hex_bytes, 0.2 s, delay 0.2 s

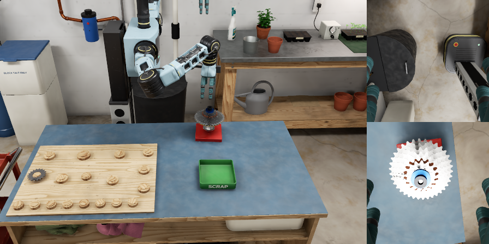R 116 776 1387, 1 100 3, 17 -3 98, 112, tips 19 -66 131, 19 66 131, -19 66 131, -19 -66 131. L 128 632 2159, 0 100 0, 0 0 -100, 112, tips 19 66 131, 19 -66 131, -19 -66 131, -19 66 131. Base. Camera 1031, 0 57 82, 100 0 0

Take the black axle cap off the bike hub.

8008008008008008000008008008008008008008008008008008008008057FE803800800800000800800800800800800800800800800800800800800800
